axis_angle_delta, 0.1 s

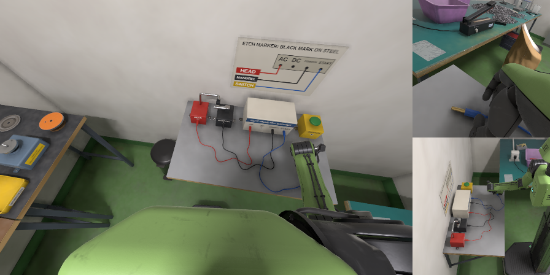R 304 -458 27, 10 -32 -94, -97 -22 -3, 16, tips 17 25 106, 17 69 108, 6 44 74, -10 40 66. Base. Camera 116 2 763, 48 2 -87, 4 -100 0

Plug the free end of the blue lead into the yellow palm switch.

position: 0.0 -0.1 -0.1; rotation: 0.42 0.03 0.91 0.6; gripper: 1.6; thumb: 0.0 0.0 0.0; index: 0.0 0.0 0.1; middle: 0.0 0.0 0.0; ring: 0.0 0.0 0.0
base: 0.0 0.0 0.0
